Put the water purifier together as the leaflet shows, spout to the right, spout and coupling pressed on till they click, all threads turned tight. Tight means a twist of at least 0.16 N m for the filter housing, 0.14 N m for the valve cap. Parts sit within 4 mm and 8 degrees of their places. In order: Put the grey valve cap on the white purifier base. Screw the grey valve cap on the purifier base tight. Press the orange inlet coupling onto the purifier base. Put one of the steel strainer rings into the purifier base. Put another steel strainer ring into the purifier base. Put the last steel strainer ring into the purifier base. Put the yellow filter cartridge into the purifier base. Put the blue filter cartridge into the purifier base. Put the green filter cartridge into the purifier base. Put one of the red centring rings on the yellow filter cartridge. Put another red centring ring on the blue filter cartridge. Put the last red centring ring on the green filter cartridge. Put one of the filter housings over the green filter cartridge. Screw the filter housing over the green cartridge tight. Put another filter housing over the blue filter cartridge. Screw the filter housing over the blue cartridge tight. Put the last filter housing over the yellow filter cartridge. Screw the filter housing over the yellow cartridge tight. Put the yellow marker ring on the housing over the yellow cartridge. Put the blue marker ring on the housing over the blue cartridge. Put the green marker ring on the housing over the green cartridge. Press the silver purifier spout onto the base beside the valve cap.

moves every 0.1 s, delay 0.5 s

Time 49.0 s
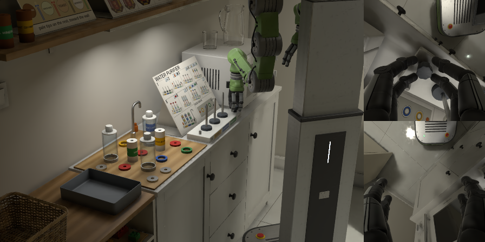C522 R645674855500600500404500472126t518426647i518574647m482574647r482426647e680639793 L567727838500600500540500408024t519520647i518480647m482480647r482520647e586670764

Lt500495500i500505500m500506500r500495500
Lt500495500i500505500m500501500r500495500
Lt500495500i500505500r500500499
Lt500495500i500501500
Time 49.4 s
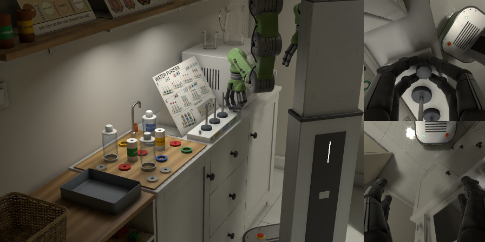C522 R645674855500600500404500472126t518426647i518574647m482574647r482426647e680639793 L567727838500600500572500430011t519513647i518486647m482486647r482514647e586670763

Lt500496498i500508497m500509497r500492497
Lt500489494i500519491m500521491r500480492
Lt500485491i500524487m500526487r500475488
hold
